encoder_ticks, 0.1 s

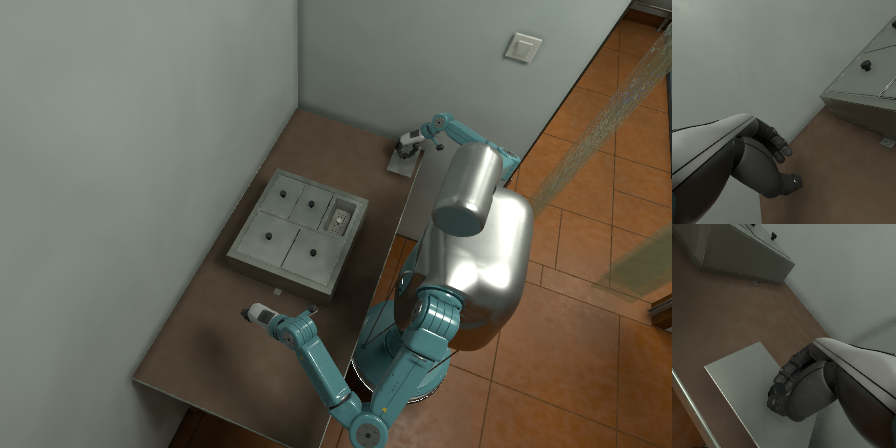R joints -35 45 44 94 84 -60 -49, 279 -572 62, 0 -1 -100, 97 26 0, 15, tips 15 29 124, 21 60 126, 4 58 125. L joints 17 58 -9 123 44 -65 27, 491 332 208, 20 -3 -98, -97 14 -20, 28, tips 15 -25 125, 22 -69 125, 4 -69 126. Torso joints 333. Base. Camera 227 656 1426, 12 -50 -86, -93 -35 7
1647,2564,2551,3121,3009,1369,1490,15,15,29,124,21,60,126,4,58,125,2240,2712,1947,3444,2544,1311,2358,28,15,-25,125,22,-69,125,4,-69,126,333,0,0,2048

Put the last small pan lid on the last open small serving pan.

1638,2593,2576,3209,2986,1348,1603,0,16,41,121,21,51,123,4,54,123,2241,2712,1947,3443,2544,1311,2358,29,15,-25,125,22,-69,125,5,-69,125,333,0,0,2048
